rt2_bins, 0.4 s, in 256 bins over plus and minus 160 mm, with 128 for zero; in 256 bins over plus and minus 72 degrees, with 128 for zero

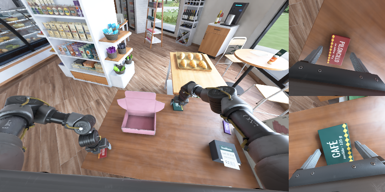R 703 -273 21, 27 0 -96, -2 -100 0, 110. L 289 296 19, 0 0 -100, 28 -96 0, 89. Base. Camera 130 5 734, 68 4 -73, 6 -100 0

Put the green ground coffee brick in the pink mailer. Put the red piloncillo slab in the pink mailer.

0 128 128 126 128 128 129 0 128 127 126 128 128 128 49 128 128 128
